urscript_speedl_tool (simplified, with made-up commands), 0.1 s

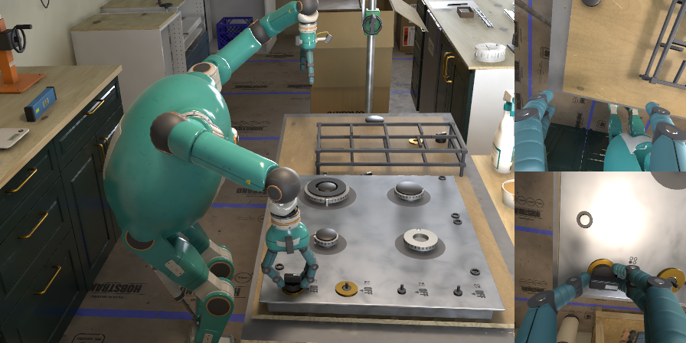R 32 788 1027, 4 100 1, 100 -4 9, 29, tips 0 -21 144, 12 24 146, -12 26 147. L 145 637 1988, 0 100 1, 6 1 -100, 126, tips 0 75 145, 12 -74 147, -12 -74 147. Base. Camera 868, -2 45 89, 100 5 0

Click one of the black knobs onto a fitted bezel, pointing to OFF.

right: speedl(in_tool([0.007, 0.006, -0.075, 0.00, 0.00, 0.00]), a=5)
right: rq_move(184)
right: set_thumb([0.000, -0.029, 0.001])
right: set_index([0.000, 0.024, 0.001])
right: set_middle([0.000, 0.024, 0.001])
left: speedl(in_tool([0.000, 0.000, 0.000, 0.00, 0.00, 0.00]), a=5)
left: rq_move(0)
left: set_thumb([0.000, 0.000, 0.000])
left: set_index([0.000, 0.000, 0.000])
left: set_middle([0.000, 0.000, 0.000])
set_base([0.000, 0.000, 0.00])
